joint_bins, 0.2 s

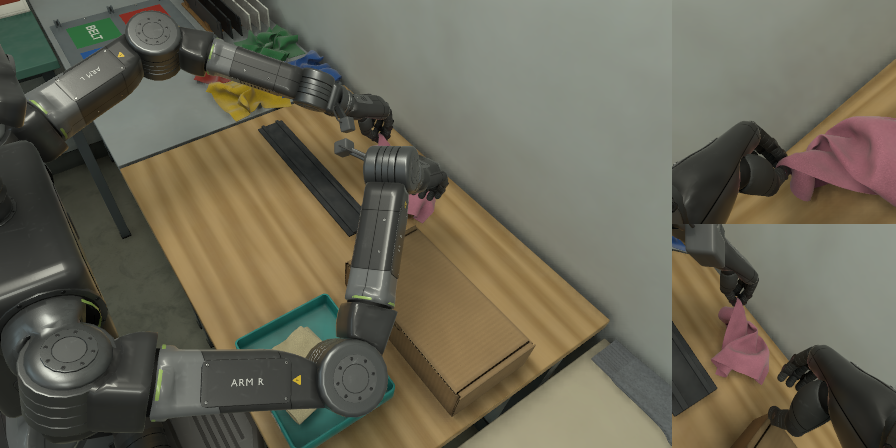R joints 74 26 -51 84 50 -75 22, 635 -108 132, 10 4 -99, 92 37 11, 35, tips 15 22 124, 21 72 126, 4 72 126, -13 73 122, -27 75 109. L joints 105 20 -118 65 65 -35 61, 723 107 87, 23 -4 -97, -96 14 -24, 0, tips 12 -48 121, 17 -57 126, 4 -54 125, -13 -49 122, -27 -51 109. Torso joints 258. Base. Camera 150 -597 841, 36 55 -76, 84 -54 0

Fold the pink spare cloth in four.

128 128 128 128 128 128 128 93 128 128 128 128 128 128 128 128 128 128 128 128 128 128 128 130 130 129 131 129 126 127 0 128 128 128 128 128 128 128 128 128 128 128 128 128 128 128 128 128 128 128
